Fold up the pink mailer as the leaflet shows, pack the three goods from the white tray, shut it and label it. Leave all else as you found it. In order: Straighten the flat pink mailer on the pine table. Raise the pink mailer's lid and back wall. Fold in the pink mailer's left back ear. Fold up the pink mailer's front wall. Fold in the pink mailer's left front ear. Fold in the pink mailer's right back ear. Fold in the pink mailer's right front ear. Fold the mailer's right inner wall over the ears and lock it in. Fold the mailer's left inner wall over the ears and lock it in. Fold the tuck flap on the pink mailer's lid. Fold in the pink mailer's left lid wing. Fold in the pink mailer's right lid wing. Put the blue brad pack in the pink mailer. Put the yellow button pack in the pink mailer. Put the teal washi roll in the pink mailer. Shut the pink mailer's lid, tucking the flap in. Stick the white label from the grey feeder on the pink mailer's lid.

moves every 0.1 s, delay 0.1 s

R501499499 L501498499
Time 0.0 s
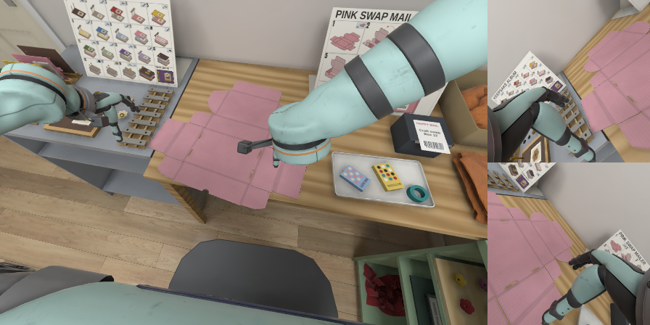C561 R521597315500600500514500599080t513490603i518589604m503590605e572502289 L426598334500600500485500401081t513510603i518411604m503410605e370546258 E508553

Lt500501500i500498500
Lt500507497i500492496m500495498
Lt500513493i500486493m500489494
Lt499517489i500482487m500482488
L500498498t499514489i500485489m500487490
Lt499510492i500490492m500491493
Lt499505495i500495495m500494495
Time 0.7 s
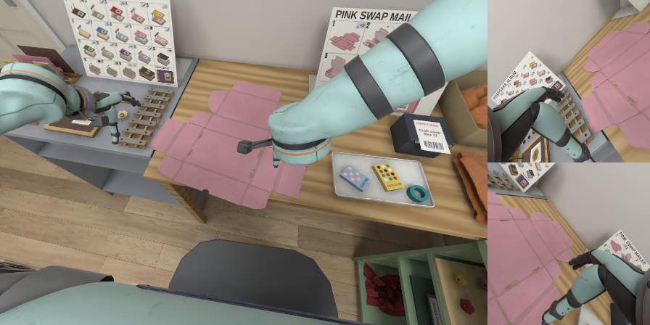C561 R521598315500600500514500599080t513490603i518589604m503590605e572502289 L426598334500600500485500401081t512526594i518395595m503395596e370546258 E508553

hold
hold
Rt500499500i500502500 Lt501500499
Rt500493497i500508496m500505498
Rt499487493i500515491m500512493
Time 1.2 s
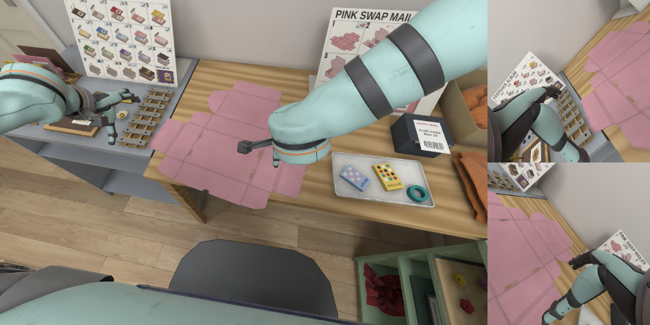C561 R521598315500600500514500599080t512488603i518590604m503590605e572502289 L426598334500600500485500401081t512531589i518390590m503389591e370546258 E508553

Rt500482488i500519488m500514491
Rt499485488i500516488m500514489
Ri500512490m500512491
Ri500507493
Rt501498498i500502497
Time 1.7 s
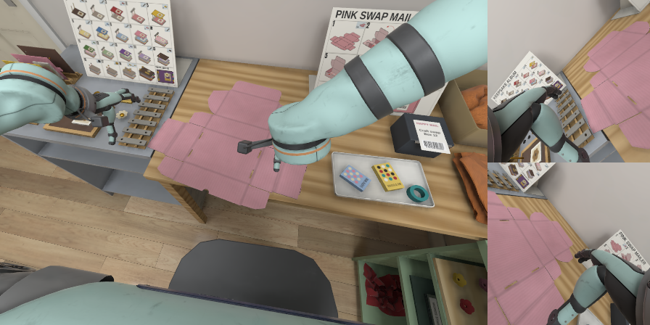C561 R521598315500600500514500599080t511470590i518610591m503609592e572502289 L426598334500600500485500401081t512531589i518390590m503389591e370546258 E508553

Ri500500499
B497503499
B489512497
B480523494
B472533491
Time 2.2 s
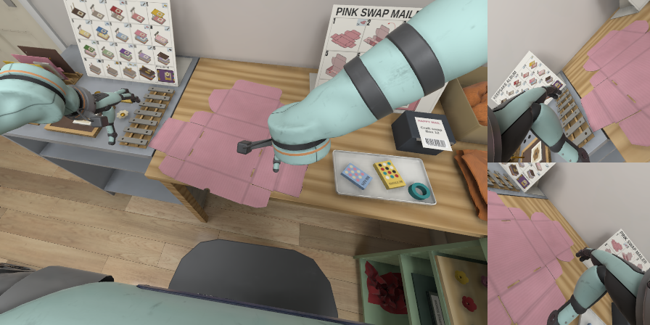C562 R520598314499600499514501599080t513469589i518610590m503611591e570502288 L425597334499600499485499401081t512531589i518390590m503389591e369546257 E508553

B466540490
B463543490
B464541490
B469536490
B476528493
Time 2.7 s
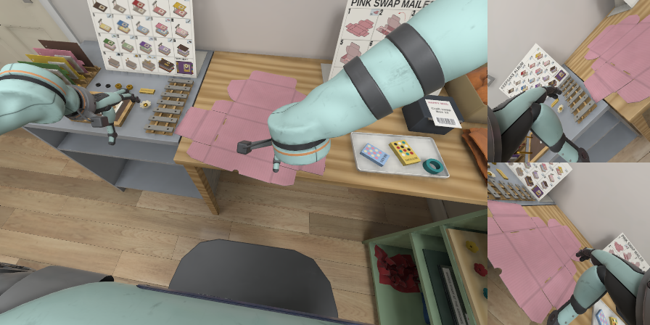C561 R521597315501600500514500599080t513469589i518610590m503611591e575502292 L426598335500600500485500401081t512531589i518390590m503389591e374546260 E508553

B485517496
hold
hold
hold
hold
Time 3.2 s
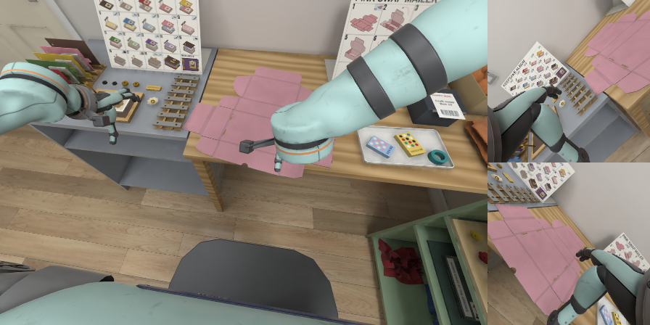C561 R522598315500600500514500599080t513469589i518610590m503611591e573503289 L426598334500600500485500401081t512531589i518390590m503389591e370547259 E508553

hold
R497497496
hold
hold
hold
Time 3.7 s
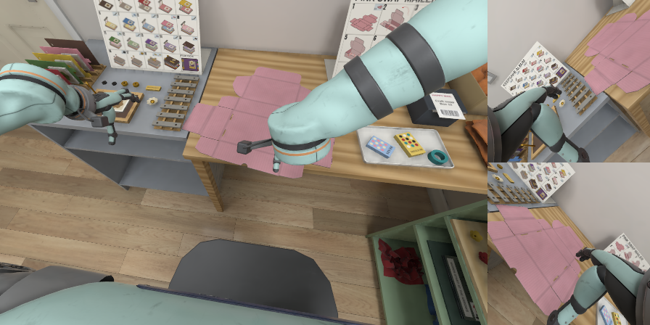C561 R521597315500600500514500599080t513469589i518610590m503611591e572502289 L426598334500600500485500401081t512531589i518390590m503389591e371546258 E508553

hold
E496498
E478487
E454471
E438461
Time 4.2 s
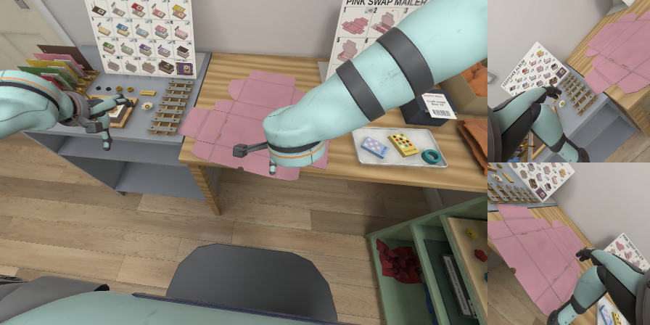C559 R514598315500600500507500600080t513469589i518610590m503611591e567503293 L418598327500600500493500400081t512531589i518390590m503389591e369547247 E504550

E442464
hold
hold
hold
hold
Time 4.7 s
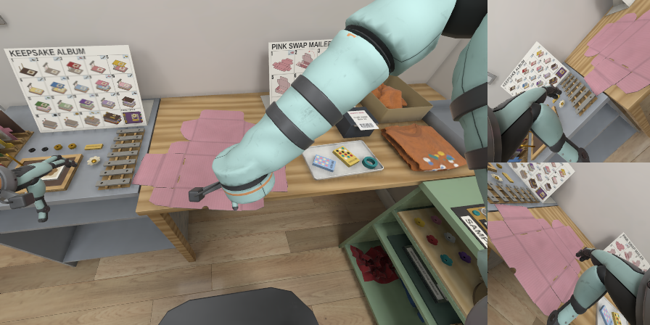C551 R497600314500600500487500599080t513469589i518610590m503611591e553505303 L400601307500600500513500401081t512531589i518390590m503389591e368549218 E492543

hold
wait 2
Le500509500
Le500528498
Le503545500
Le506552502
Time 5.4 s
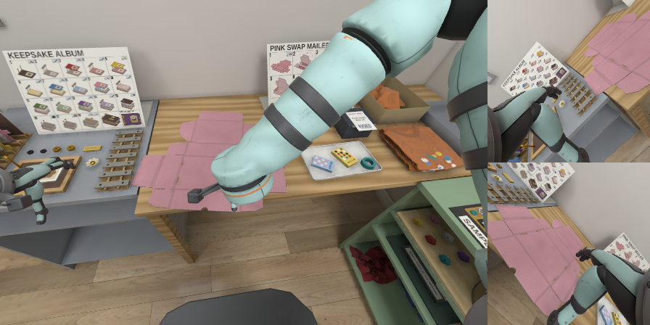C551 R497601314500600500486500599080t513469589i518610590m503611591e553506303 L400601307500600500513500401081t512531589i518390590m503389591e368560218 E492543

Le510551505
Le514550507
Le518548510
Le519542511
hold
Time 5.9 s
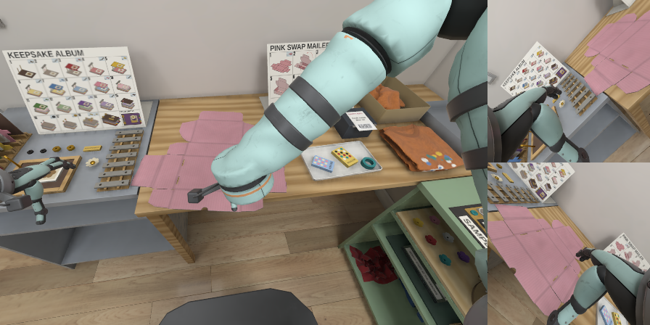C551 R497601314500600500486500599080t513469589i518610590m503611591e553505303 L400601307501600500513500401081t512531589i518390590m503389591e374582220 E492543

hold
Le501503502
hold
hold
hold
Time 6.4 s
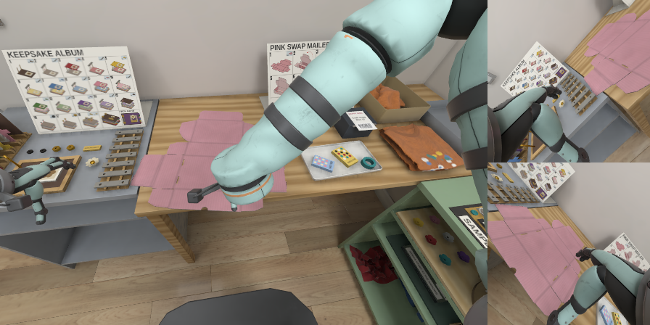C551 R497600314500600500486500599080t513469589i518610590m503611591e553505303 L400601306500600500513500401081t512531589i518390590m503389591e377588221 E492543

R500500496497501502500
R499503492493504504500e504505503
R497506487488507507500e507507505
R493508481482511511500e510511507
R489507476476514514500e513513508
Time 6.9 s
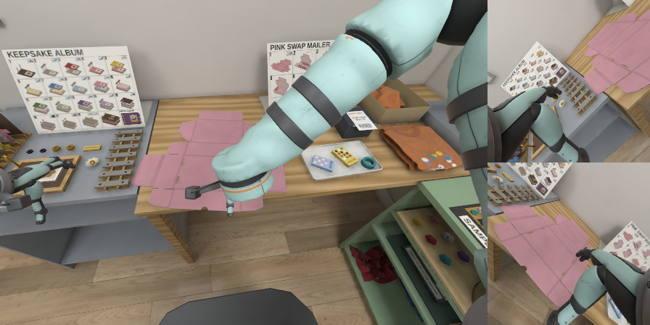C551 R495603308489598482496517598080t513469589i518610590m503611591e556508305 L400601306500600500513500401081t512531589i518390590m503389591e377588222 E492543

R485504472471518517500e518519510
R480497471466523521500e522522510
R474489473461527525500e524524509
R470478479458531527500e528526508 L501498499
R468466490454536529500e531529507
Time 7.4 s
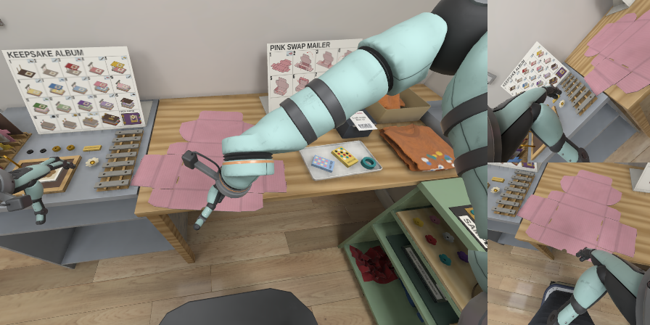C551 R480599293437556446515576563080t513469589i518610590m503611591e568519310 L400601306500600500513500401081t512531589i518390590m503389591e377588221 E492543

R469456507451541531500e534532505
R475448528449546533500e536534502
R486446552447549534500e537535499
R504449573447552535500
R526460590448555536500
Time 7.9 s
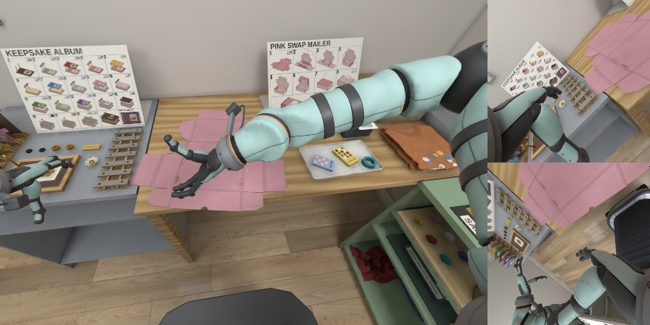C552 R468572311402479501479596480080t513469589i518610590m503611591e582531310 L400600306500600500513500401081t512531589i518390590m503389591e377587221 E492543

R547473598449555536500
R561488596450554537500e530538488
R559499584451550539500e517544492
R547506566451543542500e502551496
R536516550452537543500e492557497
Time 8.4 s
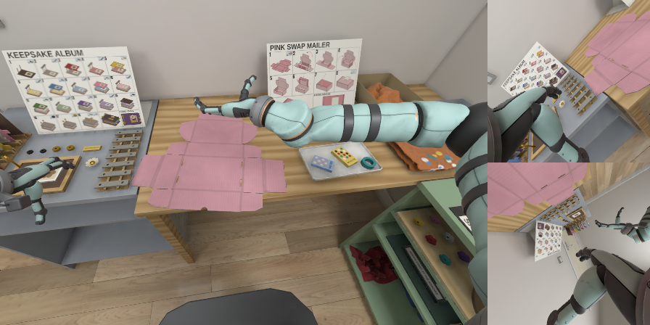C551 R495564363475485596405521478080t513469589i518610590m503611591e597549305 L400601306500600500513500401081t512531589i518390590m503389591e377588221 E492543

R534526538453534542500e488558494
R537537528454531539500e489556490
R540545518456528536500e490552486
R539549508459526533500e491547483
R535549500462523529500e492540482
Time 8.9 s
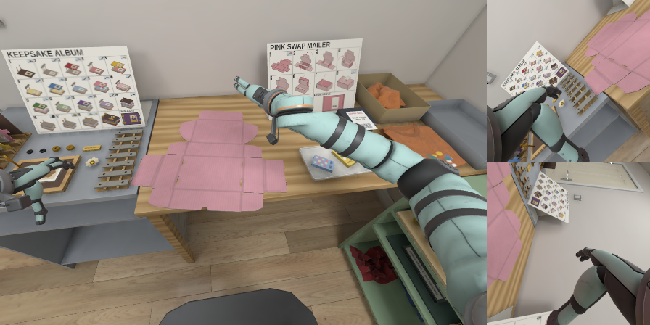C551 R518589379511571569426459553080t513469589i518610590m503611591e593583299 L400601306500600500513500401081t512531589i518390590m503389591e377588221 E492543

R529545495466519525500e493534482
R524538491472516521500e494528483
R519530490478512516500e495521486
R514522491484509511500e496515490
R509513494490506507500e497509494
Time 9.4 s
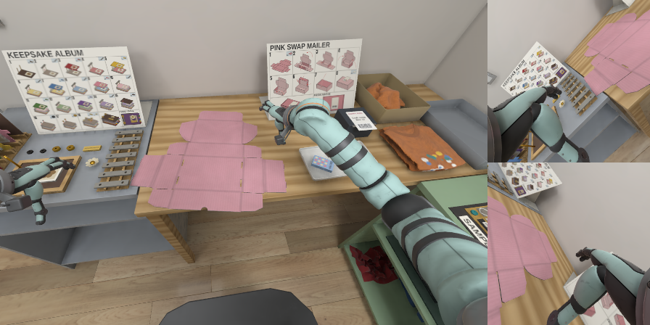C551 R529610374492596526458474587080t513469589i518610590m503611591e590597291 L400601306500600500513500401081t512531589i518390590m503389591e377588221 E492543

R505505497
R501500499499500501500
R500498499500500500500
hold
Rm500499501 Lt500500501
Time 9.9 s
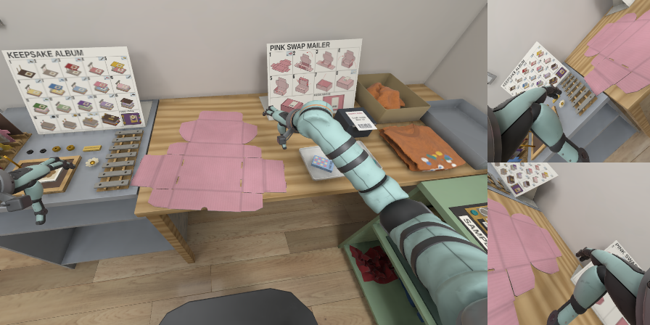C551 R530612373490597522461476589080t513469589i518610590m503611591e590598290 L400601306500600500513500401081t512531589i518390590m503389591e377588221 E492543

R501502500t500506505i500494505m500493505 L505498511501501500500t500494506i500506505m500506505
R501508500t500511509i500488509m500488509 L512498530504503500500t500490509i500511509m500512509
R500512501t500511509i500488509m500487509 L516499543505505500500t501489509i500511509m500512509e512513540
R500513502t500508506i500488508m500488508 L517500546506506500500i500512508m500512508e517515541
R501513502t500505503i500488507m500488506 L517502546507506499500t500495503i500514508m500512507e519514538
